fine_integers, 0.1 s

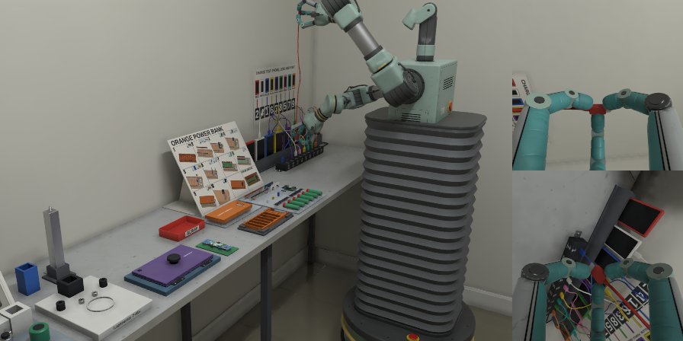R 541 26 179, 72 -2 -69, 69 -5 72, 22, tips 0 -19 133, 16 10 133, -16 10 133. L 545 32 705, 100 0 7, -6 50 86, 16, tips 0 16 132, 14 -7 132, -14 -8 131. Base. Camera -471 1924 679, 52 -80 -29, -84 -54 0
54077,2575,17914,17984,16891,7474,2210,0,-1913,13291,1643,962,13309,-1624,983,13293,54461,3173,70455,7821,13483,8359,1553,0,1595,13167,1385,-739,13152,-1370,-756,13142,0,0,0

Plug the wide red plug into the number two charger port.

54071,2584,17913,17983,16891,7471,2162,0,-1904,13290,1651,980,13296,-1604,981,13315,54464,3159,70457,7821,13483,8357,74,0,765,12620,201,-77,12299,-269,-68,12421,-10,16,4
